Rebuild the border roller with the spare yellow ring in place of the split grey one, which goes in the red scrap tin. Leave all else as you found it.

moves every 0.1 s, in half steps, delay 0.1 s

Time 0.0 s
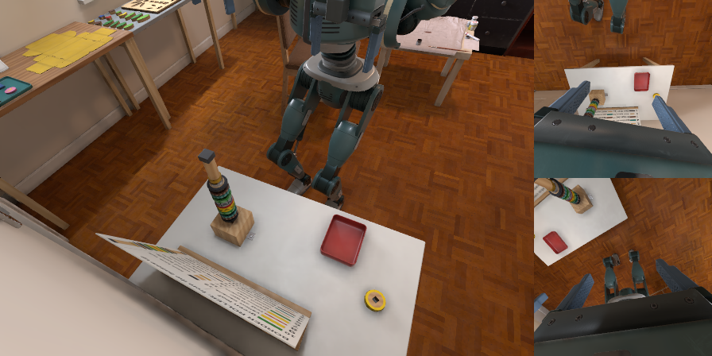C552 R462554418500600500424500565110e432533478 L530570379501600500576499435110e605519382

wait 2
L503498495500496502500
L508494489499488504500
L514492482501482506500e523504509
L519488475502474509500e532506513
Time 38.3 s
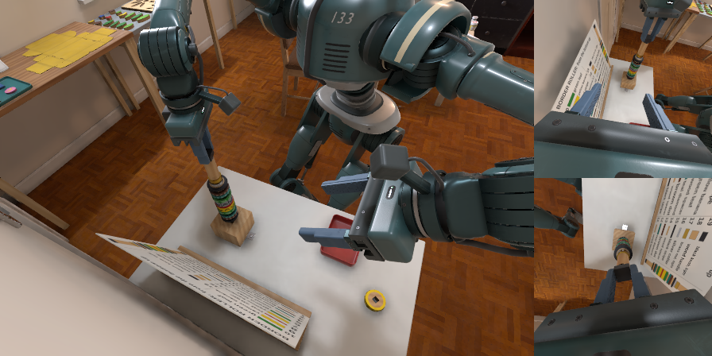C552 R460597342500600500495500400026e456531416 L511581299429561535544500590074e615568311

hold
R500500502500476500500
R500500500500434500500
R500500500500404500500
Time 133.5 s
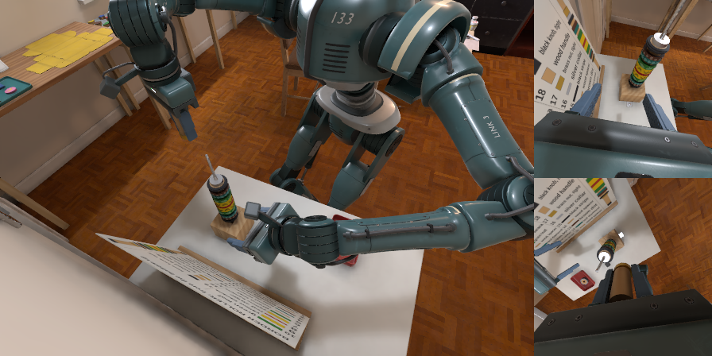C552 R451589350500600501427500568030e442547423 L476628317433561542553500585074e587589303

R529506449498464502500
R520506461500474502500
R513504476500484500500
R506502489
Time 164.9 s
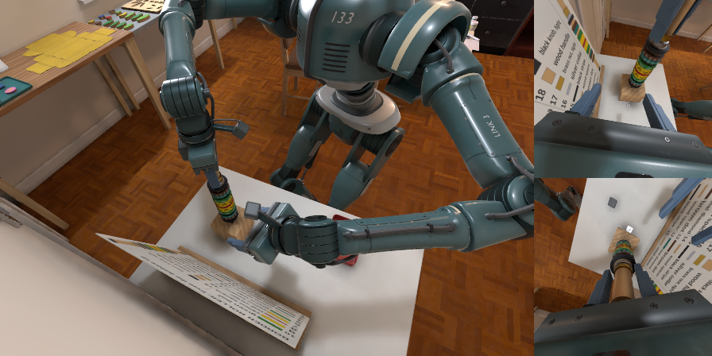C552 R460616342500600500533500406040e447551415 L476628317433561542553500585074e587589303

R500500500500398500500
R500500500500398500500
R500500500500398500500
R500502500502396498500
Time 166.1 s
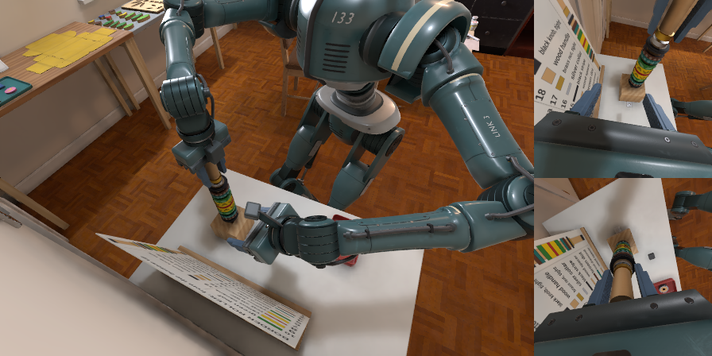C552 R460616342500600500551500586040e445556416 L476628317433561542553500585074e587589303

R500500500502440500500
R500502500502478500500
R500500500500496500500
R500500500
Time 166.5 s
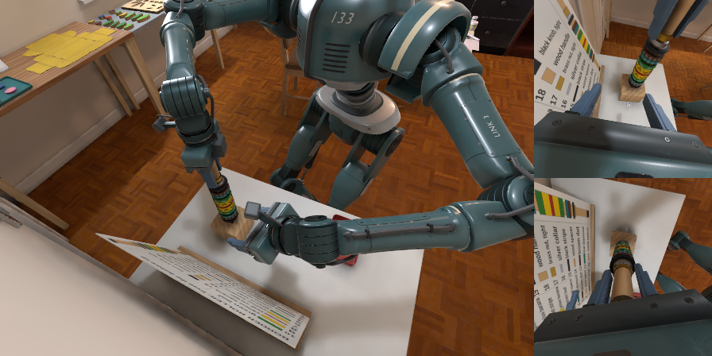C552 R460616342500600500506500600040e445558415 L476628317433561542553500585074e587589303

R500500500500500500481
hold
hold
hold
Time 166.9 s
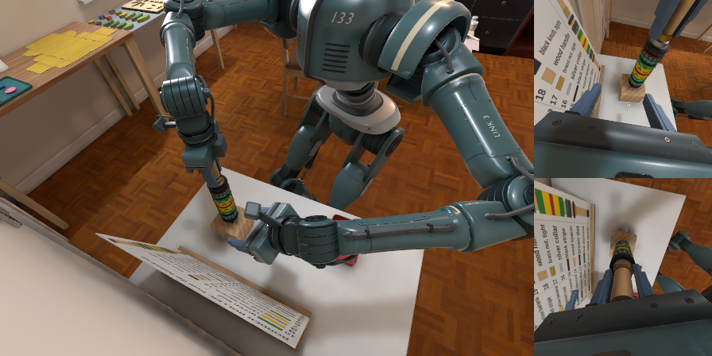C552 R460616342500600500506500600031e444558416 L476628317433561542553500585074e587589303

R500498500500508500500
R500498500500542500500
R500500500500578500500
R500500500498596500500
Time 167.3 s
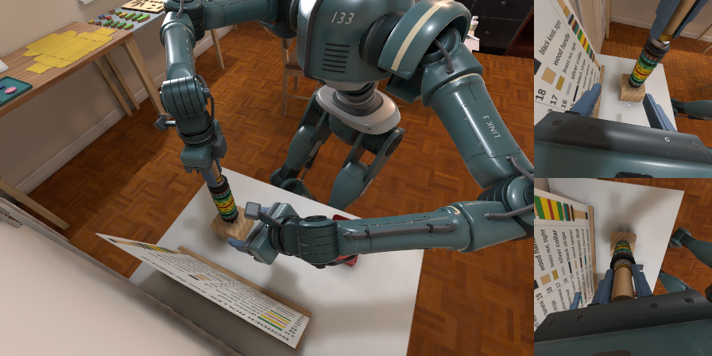C552 R460616342500600500519500598031e445557416 L476628317433561542553500585074e587589303

R500500500498602502500
R500500500500602502500
R500500500500600502500
R500500500498602502500
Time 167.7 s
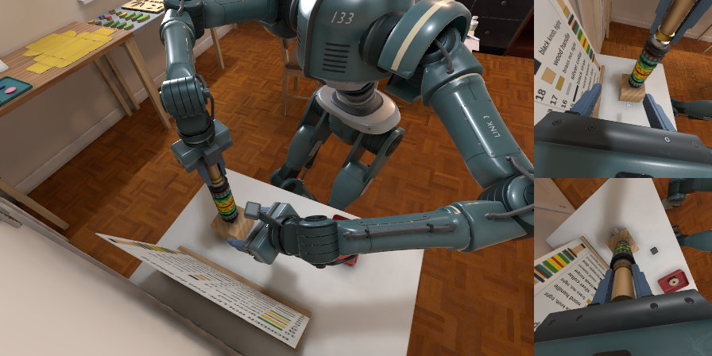C552 R460616342500600501579500561031e445556415 L476628317433561542553500585074e587589303

R498500500498602502500
R498500500500600502500
R498500500500600502500e504484501
R500500500500600502500
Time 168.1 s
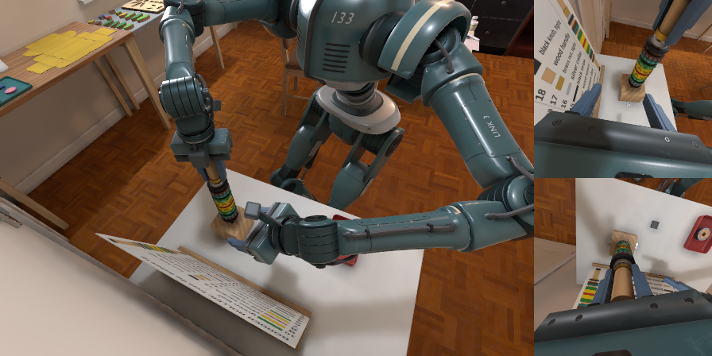C552 R460616342501600500600499491031e445555416 L476628317433561542553500585074e587589303

R500500500500602502500
R500498500500602502500
R498498502500600502500
R498498502502600502500
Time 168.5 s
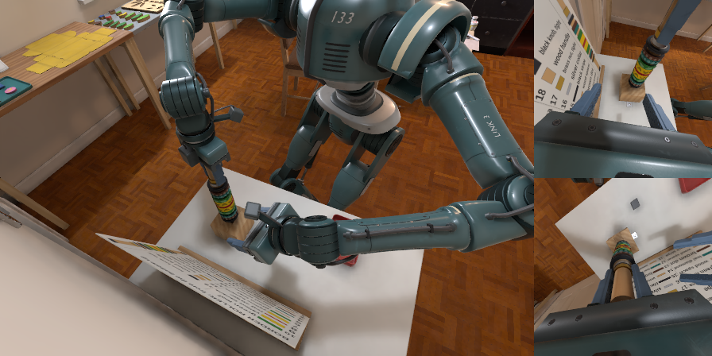C552 R460616342501600500567499426031e446552416 L476628317433561542553500585074e587589303

R498498502502602500500
R500500500500604500500
R500500500500596500500e509482498
R500500500500560500500
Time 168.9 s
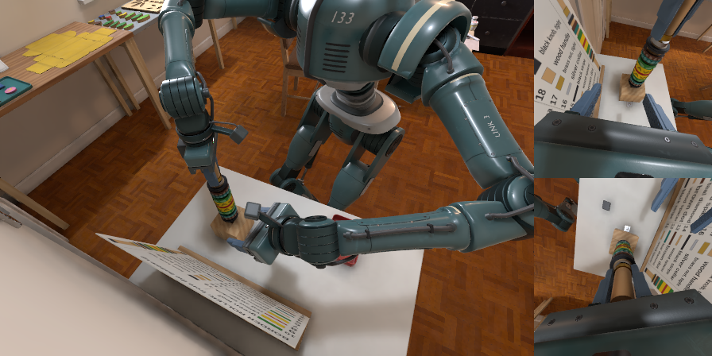C552 R460616342500600500499500400029e447550416 L476628317433561542553500585074e587589303

hold
R500500500502506500500
hold
hold
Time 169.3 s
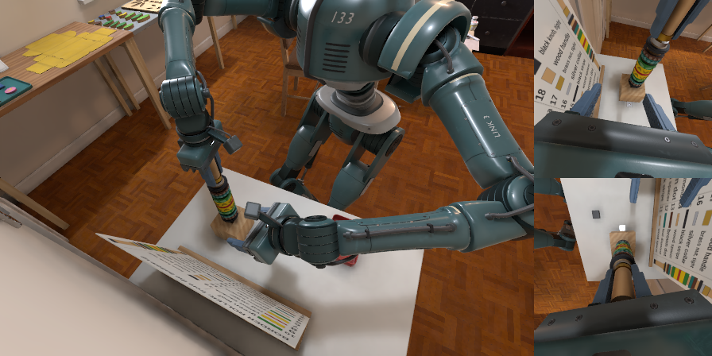C552 R460616342500600500474500403029e448548415 L476628317433561542553500585074e587589303

R500500502500504500515
hold
hold
hold
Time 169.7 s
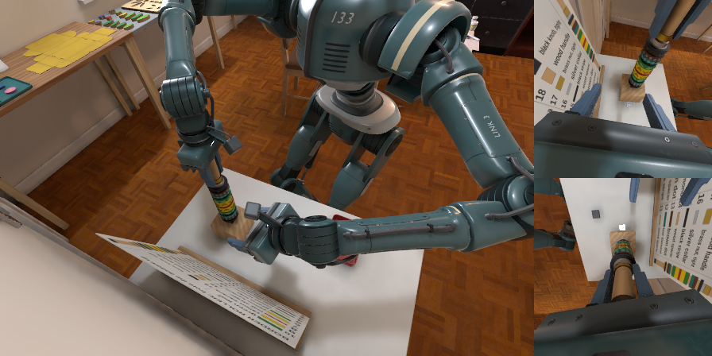C552 R460616342500600500473500404038e447548415 L476628317433561542553500585074e587589303

hold
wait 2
R500490500
R500474500
R500452500
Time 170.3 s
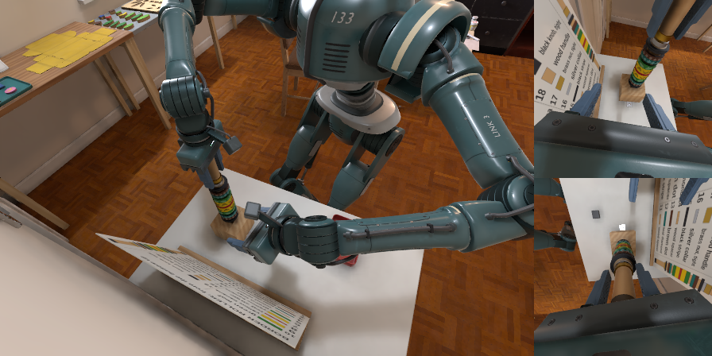C552 R460615342500600500472500404044e448547415 L476628317433561542553500585074e587589303

R500436498
R500428500
R502428500
R506432499500494500500
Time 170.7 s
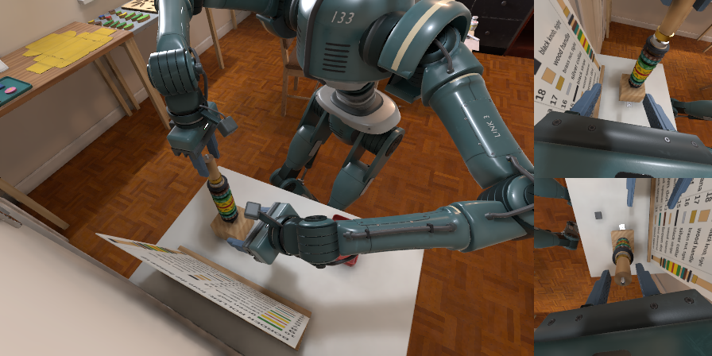C552 R460603342500600500472500404044e449542416 L476628317433561542553500585074e587589303

R515444499502484500500
R527462499502468502500
R541476500503450505500
R557486501505430505500
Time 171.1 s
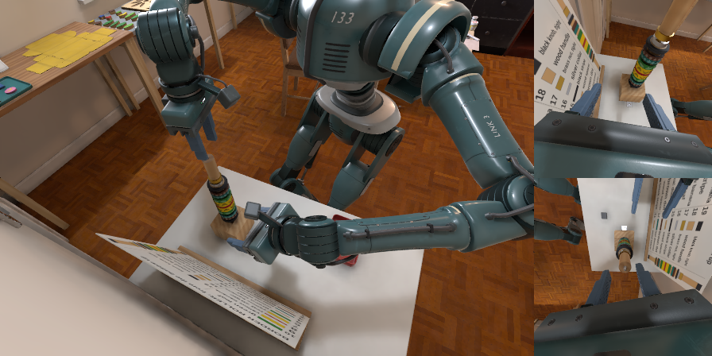C552 R463591342499600500485500401044e452537416 L476628317433561542553500585074e587589303

R567490503505418503500
R570496508506412501500
R569502512506412501500
R568512516506412501500
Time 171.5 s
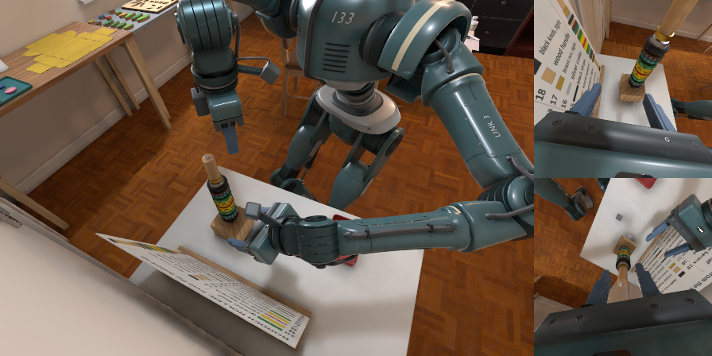C552 R476588343495600503540504409044e456536413 L476628317433561542553500585074e587589303

R566522517506412501500
R562534519506414499500
R559546520507412497500
R551562520505412497500
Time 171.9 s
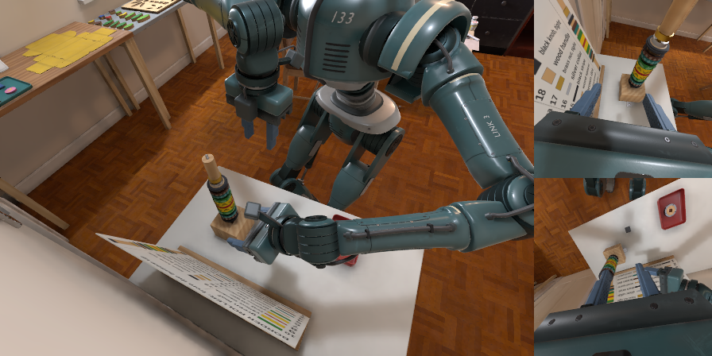C552 R491593347493600503588508452044e457538411 L476628317433561542553500585074e587589303

R545576521505412497500
R535588519505416495500
R525598517505422495500
R516606513503430496500
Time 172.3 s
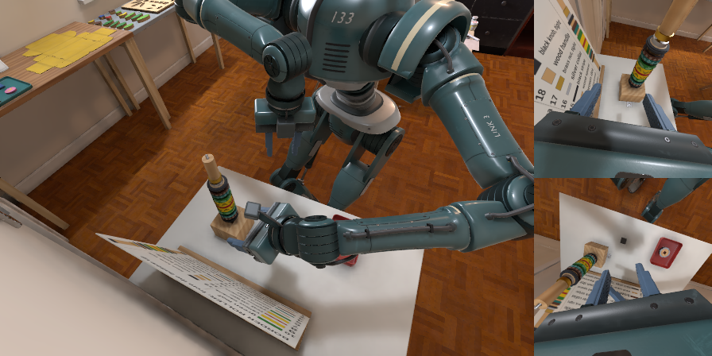C552 R500608351493600502599506515044e456547408 L476628317433561542553500585074e587589303

R506606509501440496500
R499606506501448496500
R493608505501452496500
R488604500501458496500
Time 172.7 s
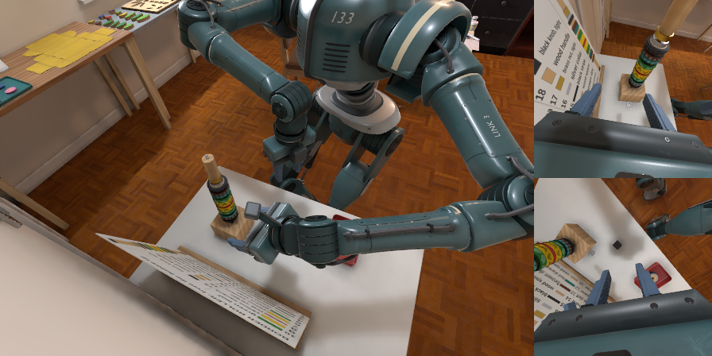C552 R502631354496600501581503558044e454560406 L476628317433561542553500585074e587589303

R484606499501462496500
R480604498500464498500
R478604496500466498500
R479596494498472498500
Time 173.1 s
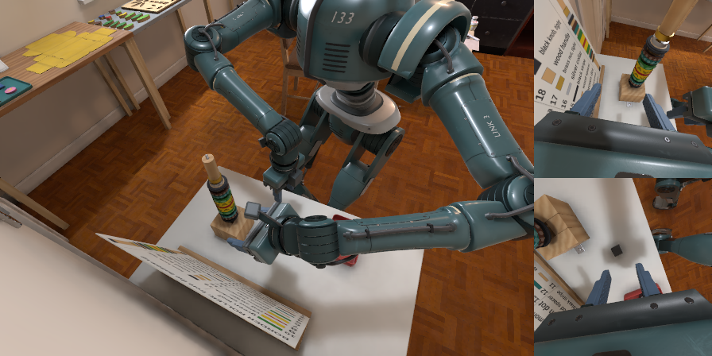C552 R499654353498600501561501579044e453573406 L476628317433561542553500585074e587589303

R478582496498476498500
R484558497498484498500
R490536498500490500500
R496516497
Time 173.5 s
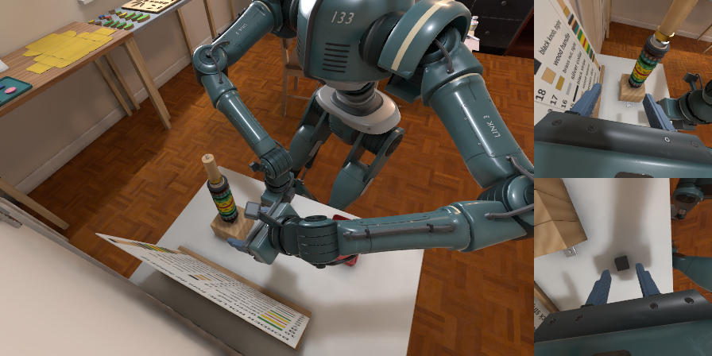C552 R495671352500600500546500589044e455584407 L476628317433561542553500585074e587589303

R498506500500498500500
R500500500
hold
hold
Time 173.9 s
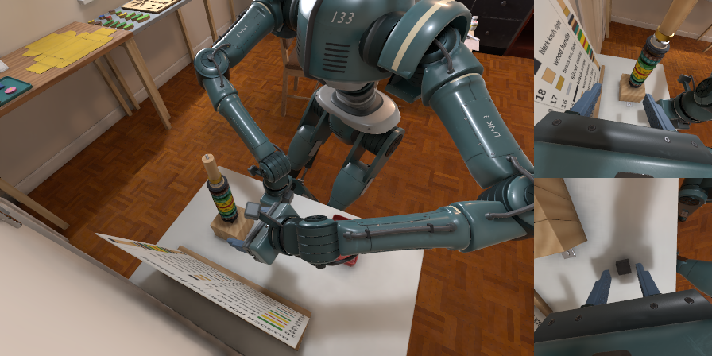C552 R494674352500600500544500590044e455585407 L476628317433561542553500585074e587589303

hold
R500506500
R502514500
R502524500
R502528500
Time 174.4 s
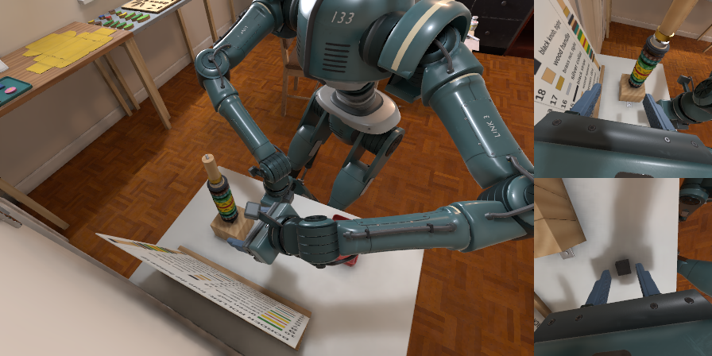C552 R494675352500600500544500590044e456586407 L476628317433561542553500585074e587589303

R502524500
R500518500
hold
hold
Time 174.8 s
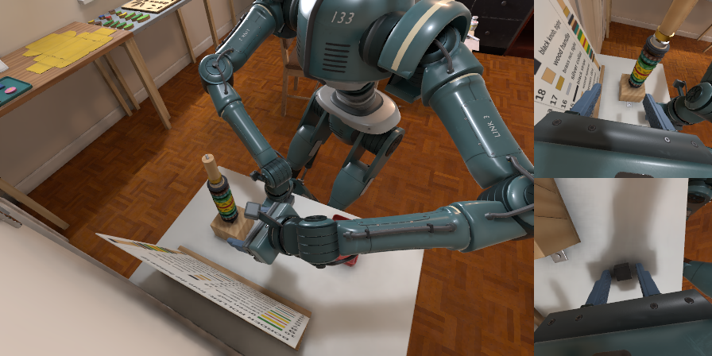C552 R495680352500600500544500590044e457590407 L476628317433561542553500585074e587589303

hold
R500500500
hold
hold
R500500500500500498472
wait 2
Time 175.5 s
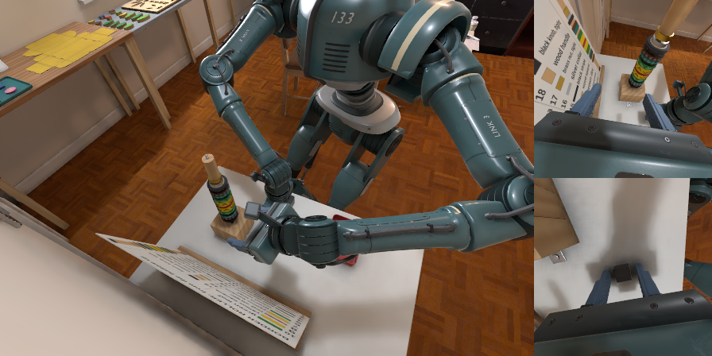C552 R495680352500600500544500590040e457590407 L476628317433561542553500585074e587589303

hold
hold
hold
R500494500
R500486500
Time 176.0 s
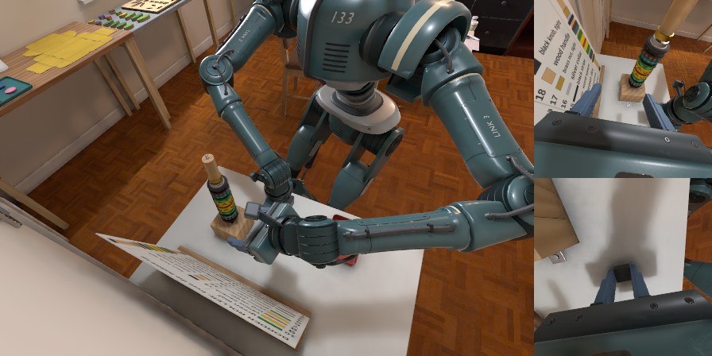C552 R495680352500600500544500590025e457590407 L476628317433561542553500585074e587589303

R502468500
R504448503e489458496
R504426509500498502500e482446500
R507408516500496502500e474438509
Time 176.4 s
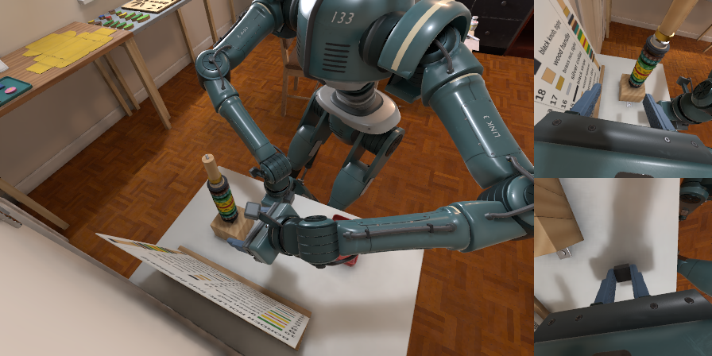C552 R495674352500600500544500590025e455585407 L476628317433561542553500585074e587589303

R506394522502494502500e473430513
R499390524502492502500
R487388522502492502500
R478390520504492503500
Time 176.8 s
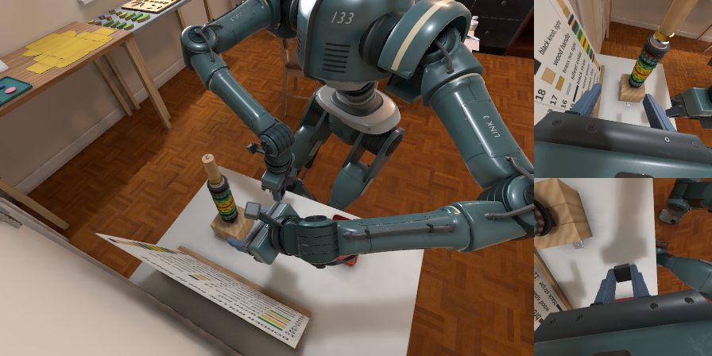C552 R496652356498600499540501592025e450571409 L476628317433561542553500585074e587589303

R468392518504490503500
R460396518504488503500
R450398516504486503500
R443402511504486503500
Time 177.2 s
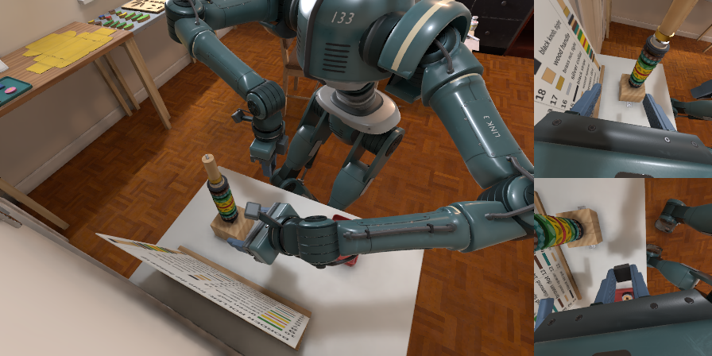C552 R489629361496600500533501594025e444557416 L476628317433561542553500585074e587589303

R437406508504484503500
R434408505504482503500
R428412502504480503500
R423416497504476503500
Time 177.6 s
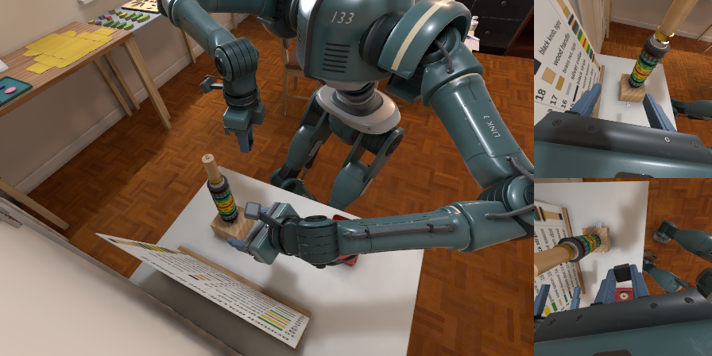C552 R476609363494600502521499598025e440547425 L476628317433561542553500585074e587589303

R422424490504472501500
R422432482504468501500
R432446472502466498500
R448462465502464498500
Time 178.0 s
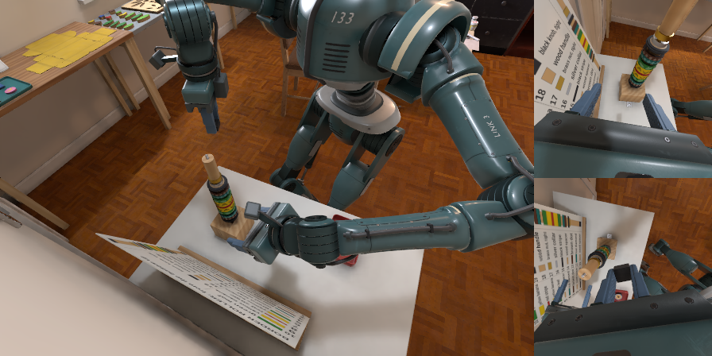C552 R460592361493600503501497600025e439543430 L476628317433561542553500585074e587589303

R464478458501460496500
R479492453501458496500
R499508447499458494500
R517520438497454493500
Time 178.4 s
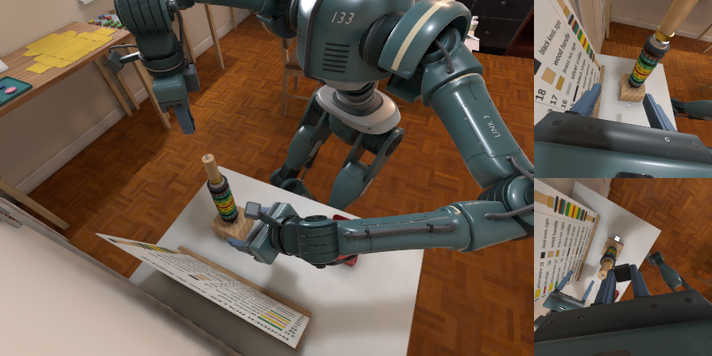C552 R451586352496600503472496596025e442543424 L476628317433561542553500585074e587589303

R524524444497460493500
R520520459497472495500
R513514476496484497500
hold
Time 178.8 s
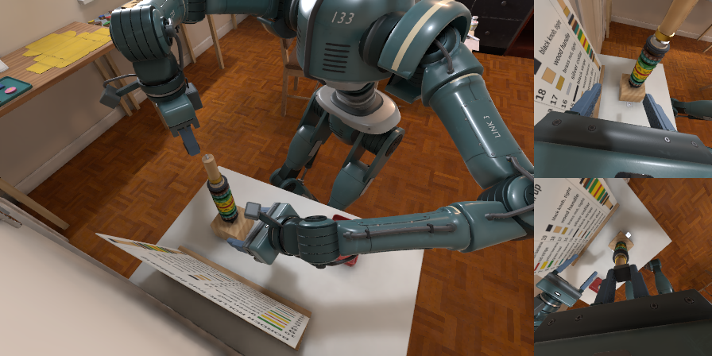C552 R455590341500600501447500585025e448548415 L476628317433561542553500585074e587589303

R500500498
hold
hold
hold
R509502506
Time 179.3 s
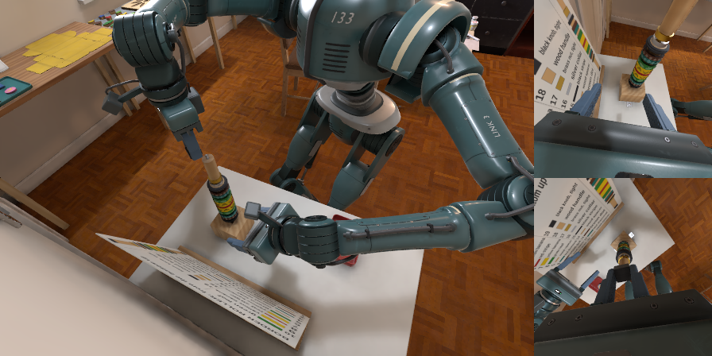C552 R456591340501600500445501583025e449548414 L476628317433561542553500585074e587589303

R520506510
R522512511
R520518510
R513520507
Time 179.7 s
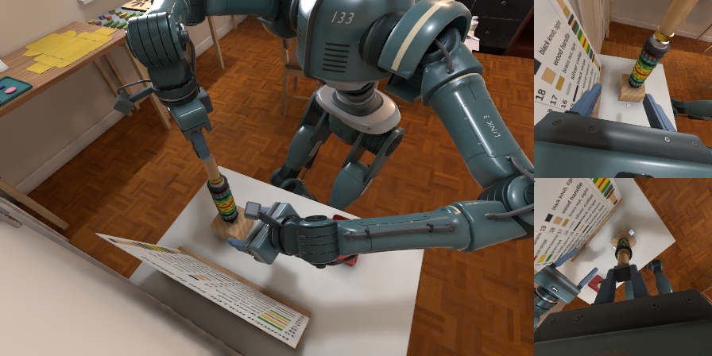C552 R459593341500600499445501583025e448548415 L476628317433561542553500585074e587589303

R504518503
R500516500
R500514500500506500500
R498514500502544500500e502496500
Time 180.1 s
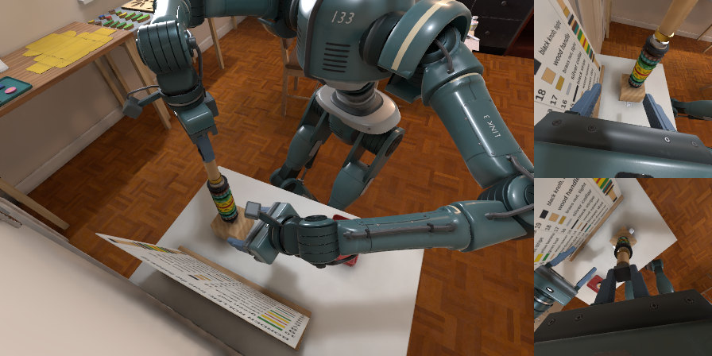C552 R461595342500600499445501583025e446550416 L476628317433561542553500585074e587589303

R498514500502588498500e502494502
R498516500502610498500e502494500
R498516502502612498500
R500516500502612500500
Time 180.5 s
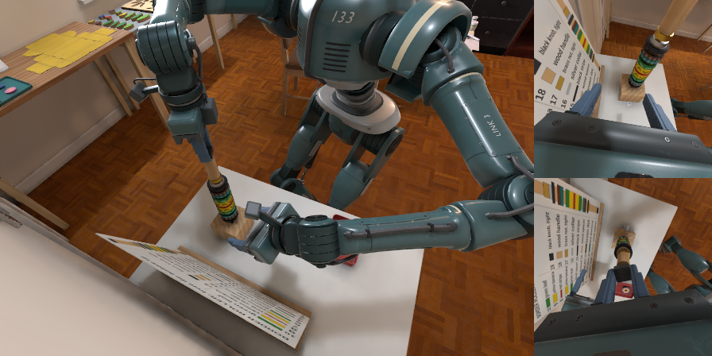C552 R461595342500600500504500600025e447548416 L476628317433561542553500585074e587589303

R500516500500612500500
R500516502500612500500
R500516502502614498500
R500516500502614498500
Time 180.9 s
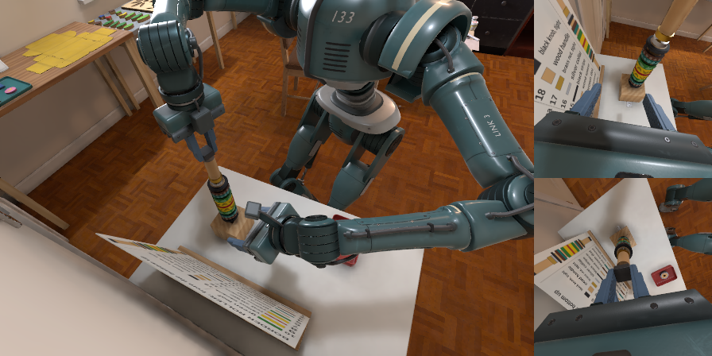C552 R461595342500600499576501565025e447546416 L476628317433561542553500585074e587589303

R500516500502614498500
R500516500500614500500
R500516500502614500500e508486500
R500516500502612498500
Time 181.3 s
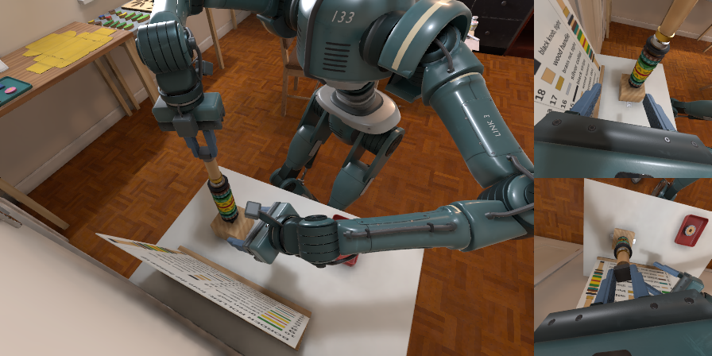C552 R460595342500600499599500488025e448543416 L476628317433561542553500585074e587589303

R500510500500612500500
R500502500500612500500
R500502500500612500500
R500502500500612500500
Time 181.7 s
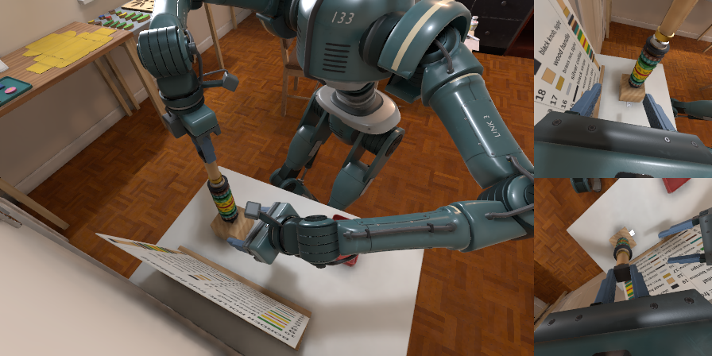C552 R460597342501600500558499419025e450540417 L476628317433561542553500585074e587589303

R500502500502610500500
R500502500502612500500
R500502500502614500500
R500502500502612500500
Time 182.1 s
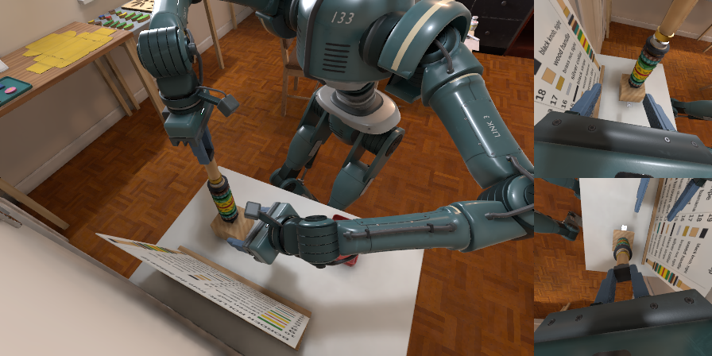C552 R460597342501600500480500402025e452537417 L476628317433561542553500585074e587589303

R500502500502610500500e519478498
R500502500502610500500
R502502500502604500500
R500502502500566500500
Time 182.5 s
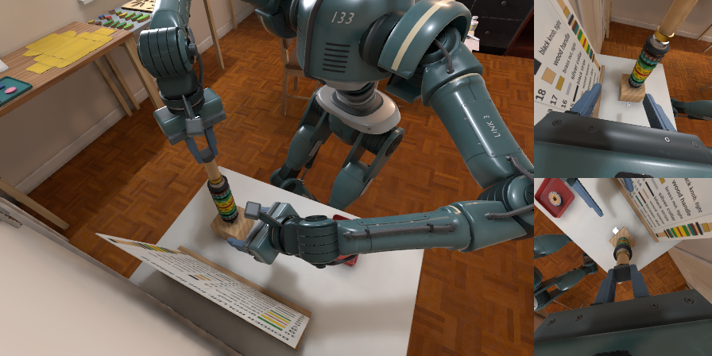C552 R460597342500600500415500447025e455533417 L476628317433561542553500585074e587589303

R500502502500524500500
hold
hold
R500502500502500500518
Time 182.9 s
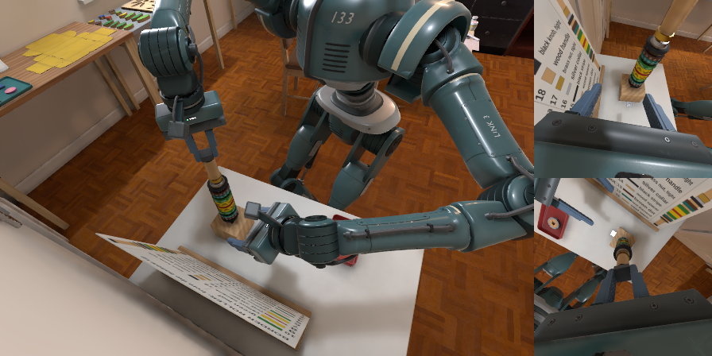C552 R460597342500600499406500466025e456531417 L476628317433561542553500585074e587589303

hold
hold
hold
R500500500500492500500
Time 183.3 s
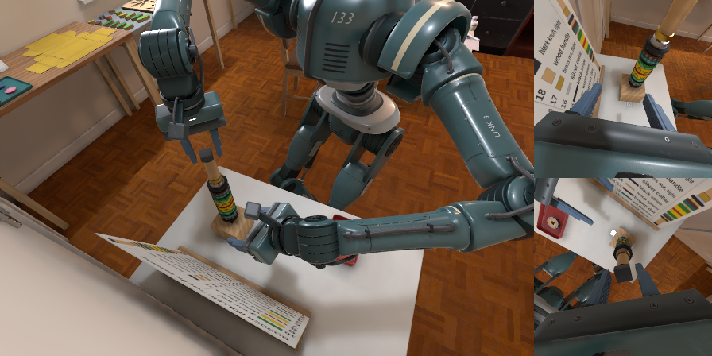C552 R460597342500600500406500466043e456531416 L476628317433561542553500585074e587589303

R500500500500456500500
R500500500500416498500
R500500500500396498500
R500498500500396500500
